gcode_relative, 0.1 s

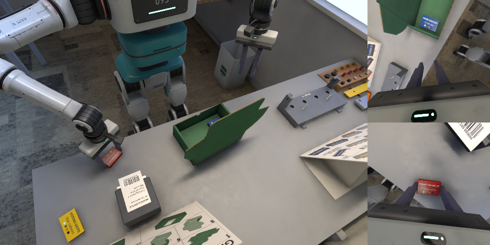R 384 -348 15, 1 0 -100, 49 -87 0, 75. L 382 257 212, 14 1 -99, -84 -53 -12, 35. Base. Camera 777 -290 749, -46 31 -83, 49 87 6

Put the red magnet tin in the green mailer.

T1 G91 G1 X0.7 Y-0.6 Z-0.2 A0.1 B0.2 C0.0 S34.6
